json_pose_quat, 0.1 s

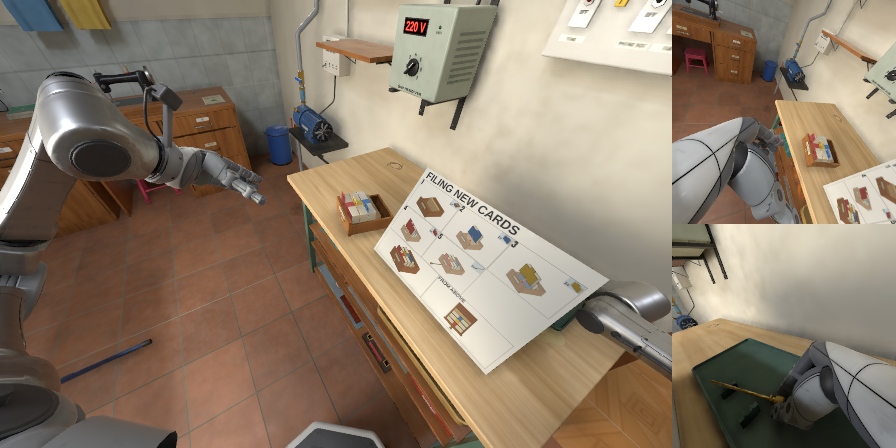R 632 -463 800, 31 63 -72, 90 -44 0, 4, tips 16 35 135, 17 63 137, 7 47 81, -11 43 71. L 498 222 1120, 21 -75 -62, -80 -50 34, 104, tips 9 10 133, 25 -112 135, 6 -113 135, -11 -113 131. Base. Camera 135 12 1395, 72 11 -69, 15 -99 0
{"right": {"position": [0.632, -0.463, 0.800], "rotation": [0.200, -0.787, -0.488, -0.319], "gripper": 0.004, "thumb": [0.016, 0.035, 0.135], "index": [0.017, 0.063, 0.137], "middle": [0.007, 0.047, 0.081], "ring": [-0.011, 0.043, 0.071]}, "left": {"position": [0.498, 0.222, 1.120], "rotation": [0.333, 0.821, -0.371, 0.279], "gripper": 0.104, "thumb": [0.009, 0.010, 0.133], "index": [0.025, -0.112, 0.135], "middle": [0.006, -0.113, 0.135], "ring": [-0.011, -0.113, 0.131]}, "base": [0.000, 0.000, 0.000]}

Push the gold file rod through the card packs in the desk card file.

{"right": {"rotation": [0.199, -0.789, -0.487, -0.319], "gripper": 0.000, "thumb": [0.019, 0.061, 0.124], "index": [0.022, 0.037, 0.124], "middle": [0.007, 0.047, 0.077], "ring": [-0.011, 0.043, 0.069]}}
